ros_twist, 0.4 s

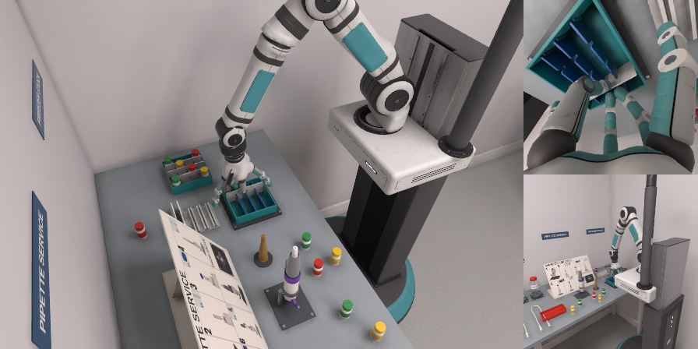R 475 -92 59, -8 -7 -99, 0 -100 7, 10, tips 0 -11 146, 93 -30 143, 9 10 147, -8 11 147, -93 -30 143. Base. Camera 730 696 947, -27 -65 -71, -92 39 0

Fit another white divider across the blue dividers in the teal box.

twist: {linear: {x: 0.060, y: 0.007, z: 0.106}, angular: {x: 0.09, y: -0.65, z: -0.47}}
gripper: {position: 0.009}
thumb: {thumb_x: 0.000, thumb_y: -0.005, thumb_z: 0.002}
index: {index_x: 0.045, index_y: -0.014, index_z: -0.030}
middle: {middle_x: -0.002, middle_y: 0.000, middle_z: -0.001}
ring: {ring_x: 0.001, ring_y: -0.001, ring_z: -0.004}
little: {little_x: -0.041, little_y: -0.016, little_z: -0.029}
cmd_vel: {linear: {x: 0.000, y: 0.000}, angular: {z: 0.000}}
